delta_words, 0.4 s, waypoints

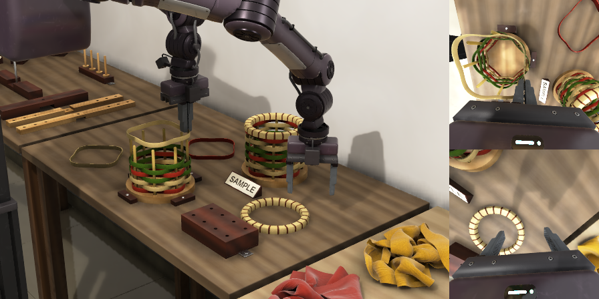R 193 751 1550, 0 100 0, 99 0 -12, 84. L -99 661 1715, 0 100 0, 81 0 59, 2. Base. Camera 821, 0 39 92, 100 1 0

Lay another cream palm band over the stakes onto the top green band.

R right 0 L right 1 down 5 near 1 cw 2 close 2 B500500500
